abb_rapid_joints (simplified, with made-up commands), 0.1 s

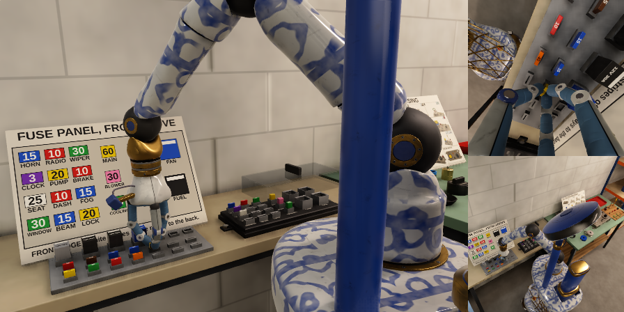R joints -56 37 -5 104 4 40 38, 347 365 34, 0 -1 -100, 98 19 0, 4, tips 0 -12 147, 7 5 146, -7 5 146. Torso joints 525. Base. Camera -384 394 376, 94 -27 -22, -29 -96 -3
MoveAbsJ [-55.8,37.0,-4.9,103.6,4.0,39.6,37.6], v10, fine, tool0;
g_MoveTo 3.8;
Set_thumb [0.0,-12.1,146.9];
Set_index [7.0,5.4,145.9];
Set_middle [-7.1,5.2,146.2];
Set_torso [524.8];
Set_base [0.0,0.0,0.0];

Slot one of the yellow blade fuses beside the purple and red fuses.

g_MoveTo 1.5;
Set_thumb [0.0,5.4,137.1];
Set_index [-8.6,-5.1,134.1];
Set_middle [9.6,-6.3,133.3];
Set_base [0.1,0.1,0.0];
